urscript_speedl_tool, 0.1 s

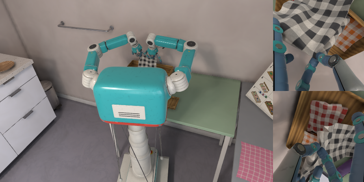R 63 856 1495, 5 91 40, -66 33 -67, 0, tips 0 -5 123, 75 0 122, 0 5 121, -76 0 122. L -43 855 1538, 26 91 31, -51 40 -76, 0, tips 0 2 123, 83 0 119, 0 -7 125, -75 0 122. Base. Camera 1095, -6 62 78, 100 9 0

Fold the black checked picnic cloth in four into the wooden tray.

speedl(in_tool([-0.006, -0.038, -0.002, 0.07, -0.03, -0.01]), a=5) # right
rq_move(255) # right
set_thumb([0.000, 0.000, 0.000]) # right
set_index([0.000, 0.000, 0.000]) # right
set_middle([0.000, 0.000, 0.000]) # right
set_ring([0.000, 0.000, 0.000]) # right
speedl(in_tool([0.001, -0.035, 0.001, 0.05, -0.02, 0.01]), a=5) # left
rq_move(255) # left
set_thumb([0.000, 0.000, 0.000]) # left
set_index([0.000, 0.000, 0.000]) # left
set_middle([0.000, 0.000, 0.000]) # left
set_ring([0.000, 0.000, 0.000]) # left
set_base([0.000, 0.000, 0.00])
